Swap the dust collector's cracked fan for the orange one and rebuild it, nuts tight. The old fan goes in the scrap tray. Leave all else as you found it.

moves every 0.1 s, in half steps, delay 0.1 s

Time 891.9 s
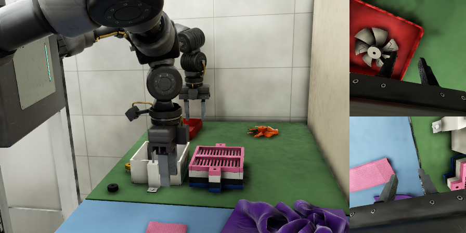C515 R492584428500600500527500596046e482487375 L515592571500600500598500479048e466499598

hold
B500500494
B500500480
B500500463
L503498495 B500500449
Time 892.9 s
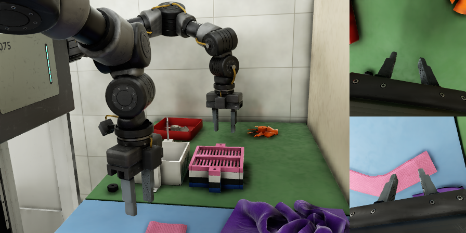C515 R477585398500600500553500585046e455487352 L539592529500600500588500453048e497499572

B500500452
R501500502 L499500502 B500500465
L499500504 B500500482
L500500506
R502498506
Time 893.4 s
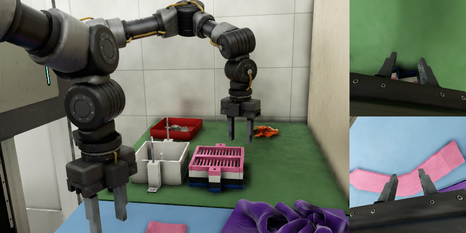C515 R466585385500600500564500577046e435487341 L546592506500600500581500441048e512499552

hold
R500500500 L500500500
hold
hold
hold
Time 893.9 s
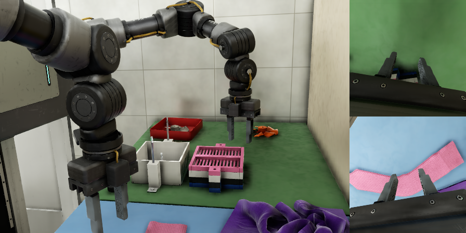C515 R467585386500600500563500577046e436487342 L546593507500600500581500442048e512499552

L507488511
L516476527
L532476556
L547484582
L560492604
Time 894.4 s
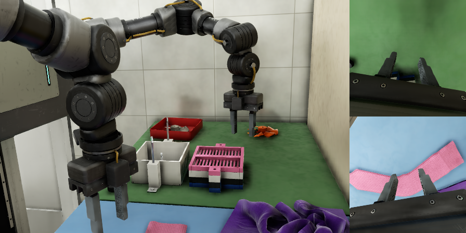C515 R467585386500600500563500577046e436487342 L550589515500600500581500442048e510498555

L569498614
L569502616e501506502
L569502614e507508488
L567502610e515520473
L562504603e524534452
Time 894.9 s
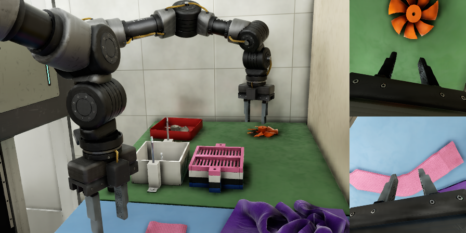C515 R467585386500600500563500577046e436487342 L567588543499600499581500442048e509500558

L547506582
L534504555
L520500528
hold
hold
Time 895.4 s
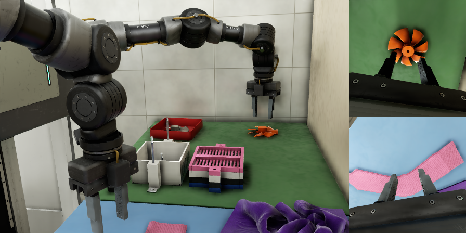C515 R467585386500600500563500577046e436487342 L576589559500600500581500442048e515508546

hold
L500514500
L499528498
L499544498
L500550500
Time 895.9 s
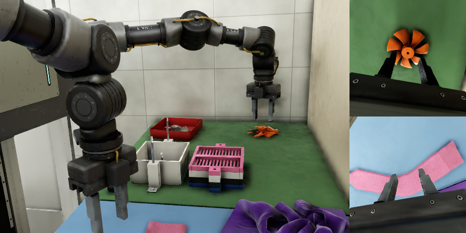C515 R467585386500600500563500577046e436487342 L576593559500600500581500442048e515509546

L500544500
L500530500
L500516500e504520493
L500506500e502516491
hold
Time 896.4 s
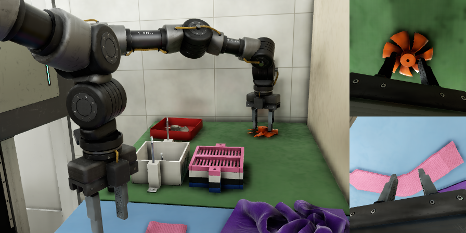C515 R467585386500600500563500577046e436487342 L576601559500600500581500442048e515516545

hold
L500500500
L500500500500500500460
L500500500500500500460
L500500500500500500460
L500500500500500500466
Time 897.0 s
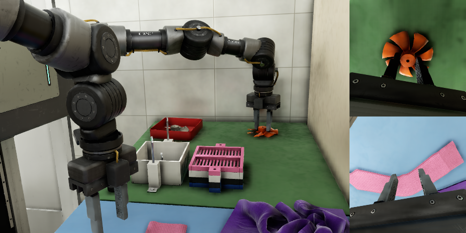C515 R467585386500600500563500577046e436487342 L576601559500600500581500442029e515517545

hold
hold
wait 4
L493486491
L484470479
L465456456
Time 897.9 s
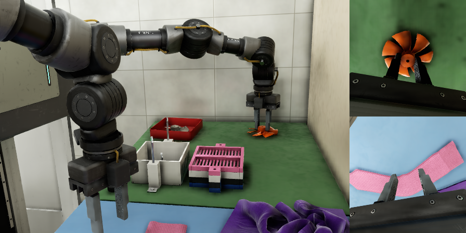C515 R467585386500600500563500577046e436487342 L575600557500600500581500442029e515516546

L447450434
L436450416
L429454407e472460549
L426458402e481460528
L424462403e488454509
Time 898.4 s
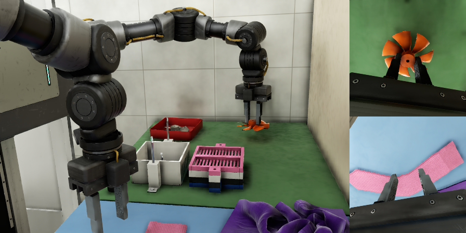C515 R467585386500600500563500577046e436487342 L559587537501600500581499442029e507502563

L424464403e493458498
L421466401e498458486
L421468401e503458474
L421468401
L423468401e511464458
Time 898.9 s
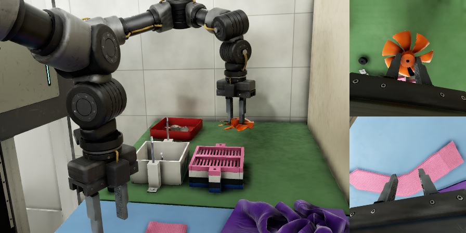C515 R467585386500600500563500577046e436487342 L540578512501600500581499442029e506492560

L423470401e512456445
L423470401e512456437
L421472401e514464430
L423472401e513468426
L423472399e512468416
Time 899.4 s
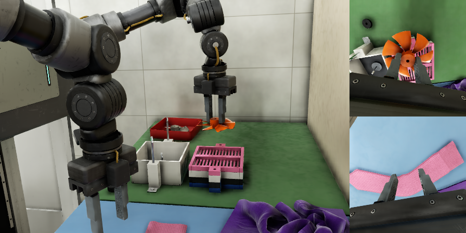C515 R467585386500600500563500577046e436487342 L522570488501600500581499442029e510482544

L421474401e509470411
L421474401e505470403
L423476401e500472401
L423476401e494474396
L423478401e487474392
